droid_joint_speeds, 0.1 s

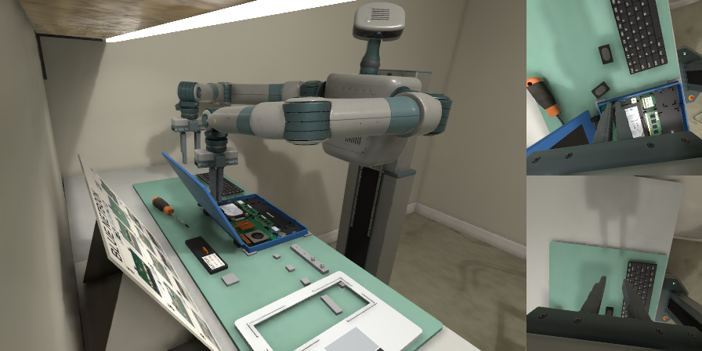R joints 81 64 -78 111 -93 95 -42, 547 -390 102, 0 0 -100, -100 2 0, 38. L joints 90 0 -99 85 91 -81 168, 562 -128 46, 0 0 -100, -99 13 0, 7. Torso joints 667. Base. Camera 955 699 462, -54 -77 -34, -83 55 6

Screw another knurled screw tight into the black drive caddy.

[0.02, 0.00, 0.01, -0.01, 0.02, 0.03, 0.00, 0.70, 0.06, -0.01, -0.05, -0.05, 0.12, 0.05, -2.16, 1.00, -0.015, 0.000, 0.000, 0.00]
